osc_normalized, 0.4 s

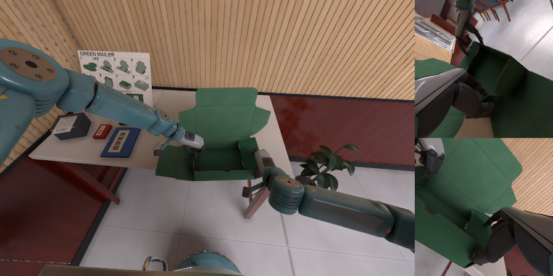R 461 -164 851, 37 0 -93, 93 -2 37, 46, tips 14 8 124, 15 93 125, 6 45 64. L 523 73 837, 23 0 -97, -2 100 0, 8, tips 16 -30 124, 16 -63 125, 7 -43 68. Base. Head 3 49. Camera 145 4 1358, 66 3 -75, 5 -100 0

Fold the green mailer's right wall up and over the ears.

[0.000, 0.000, 0.000, 0.000, 0.000, 0.000, 0.37, 0.000, 0.000, 0.000, 0.000, 0.000, 0.000, 0.000, 0.000, 0.000, 0.003, 0.003, 0.037, 0.000, 0.000, 0.000, 0.68, -0.007, 0.038, 0.002, -0.008, -0.043, 0.005, 0.000, 0.001, 0.009, 0.000, 0.000, 0.000, 0.000, 0.000]
